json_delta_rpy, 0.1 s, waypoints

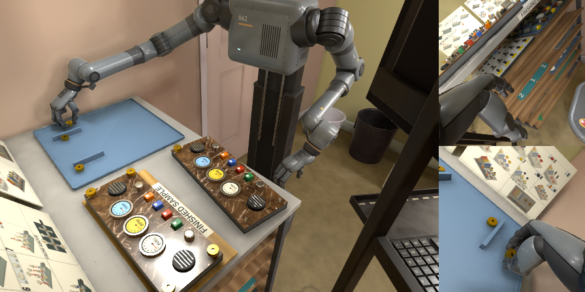R 618 -560 906, 2 -1 -100, 99 -15 2, 18, tips 17 27 124, 25 61 125, 6 63 125, -13 40 60. L 252 250 782, 0 0 -100, -87 50 0, 80, tips 17 2 123, 28 -94 124, 6 -95 125, -17 -96 121. Base. Camera 1061 502 1533, -65 -46 -60, -59 81 1

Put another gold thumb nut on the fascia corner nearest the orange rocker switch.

{"right": {"position": {"x": -6.9, "y": 11.0, "z": 41.9}, "rotation": {"roll": 0.0, "pitch": -0.2, "yaw": 0.0}, "grip": 0.03, "thumb": {"thumb_x": 1.8, "thumb_y": 22.3, "thumb_z": -6.8}, "index": {"index_x": -1.0, "index_y": -8.4, "index_z": -2.7}, "middle": {"middle_x": 0.0, "middle_y": -9.9, "middle_z": -4.0}, "ring": {"ring_x": 0.0, "ring_y": 1.0, "ring_z": -2.3}}, "left": {"position": {"x": -1.1, "y": 0.6, "z": 1.0}, "thumb": {"thumb_x": 0.4, "thumb_y": 0.4, "thumb_z": 0.3}, "index": {"index_x": 0.1, "index_y": 0.2, "index_z": 0.0}, "middle": {"middle_x": 0.0, "middle_y": 0.6, "middle_z": 0.0}, "ring": {"ring_x": 0.5, "ring_y": 0.1, "ring_z": 0.0}}}
